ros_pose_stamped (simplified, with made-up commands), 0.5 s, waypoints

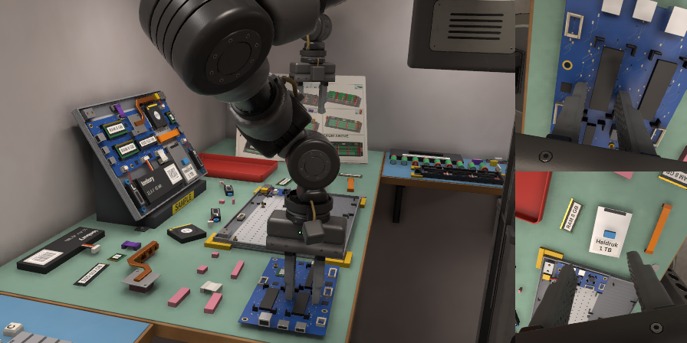R 388 -317 1026, 0 0 -100, -82 -58 0, 51. L 243 310 842, 0 0 -100, 100 9 0, 28. Base. Camera 95 987 1222, 30 -91 -27, -95 -32 3
right_pose: {position: {x: 0.3884, y: -0.3167, z: 1.0260}, orientation: {x: 0.888, y: -0.460, z: -0.001, w: 0.001}}
right_gripper: {position: 0.0505}
left_pose: {position: {x: 0.2428, y: 0.3097, z: 0.8421}, orientation: {x: 0.676, y: 0.737, z: 0.001, w: 0.000}}
left_gripper: {position: 0.0284}
base: {forward: 0.0000, left: 0.0000, turn_left: 0.000}

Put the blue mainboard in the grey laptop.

right_pose: {position: {x: 0.3885, y: -0.3168, z: 1.0258}, orientation: {x: 0.888, y: -0.460, z: -0.001, w: 0.001}}
left_pose: {position: {x: 0.2429, y: 0.3098, z: 0.8478}, orientation: {x: 0.676, y: 0.737, z: 0.001, w: 0.000}}
left_gripper: {position: 0.0104}
